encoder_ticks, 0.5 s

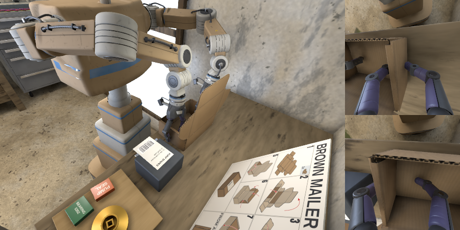R joints 105 -4 -118 80 -71 12 92, 422 -102 863, 9 -13 -99, 15 98 -12, 58, tips 0 -38 146, 0 36 146. L joints 98 11 -107 72 -62 22 54, 452 83 872, -6 -30 -95, 17 94 -30, 11, tips 0 11 143, 0 -16 145. Torso joints 470. Base. Camera 622 -508 1357, -36 67 -65, 85 52 7
3243,1997,710,2959,1237,2184,3094,58,0,-38,146,0,36,146,3159,2178,827,2862,1341,2293,2662,11,0,11,143,0,-16,145,470,0,0,2048

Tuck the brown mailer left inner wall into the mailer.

3232,1981,699,2941,1236,2186,3090,84,0,-38,146,0,63,147,3159,2180,828,2861,1342,2295,2661,0,0,-9,134,0,14,130,470,0,0,2048
